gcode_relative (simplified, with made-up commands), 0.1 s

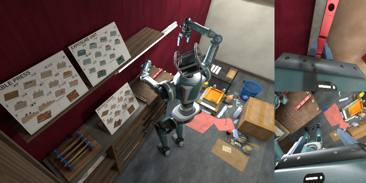R 372 -238 498, 0 0 -100, 0 -100 0, 110. L 636 56 32, 28 11 -95, -88 -37 -30, 19. Base. Camera -651 926 1430, 57 -35 -74, -53 -85 -1

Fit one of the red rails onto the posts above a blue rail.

T2 G91 G1 X0.0 Y-0.1 Z8.3 A0.0 B0.0 C0.0 S0.0
